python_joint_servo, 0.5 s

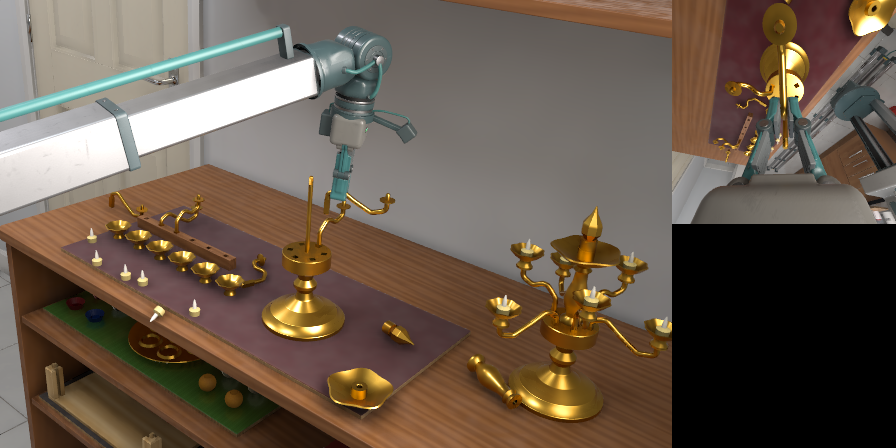R joints 16 102 265 265 3 -105 45, 971 -256 267, -4 7 -100, -87 -49 0, 7. Torso joints 615. Base. Camera 54 -962 721, 72 56 -41, 63 -77 7
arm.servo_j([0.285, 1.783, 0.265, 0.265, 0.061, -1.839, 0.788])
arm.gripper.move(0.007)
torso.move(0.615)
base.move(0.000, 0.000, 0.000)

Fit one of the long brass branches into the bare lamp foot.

arm.servo_j([0.280, 1.715, 0.261, 0.261, 0.037, -1.781, 0.786])
arm.gripper.move(0.000)
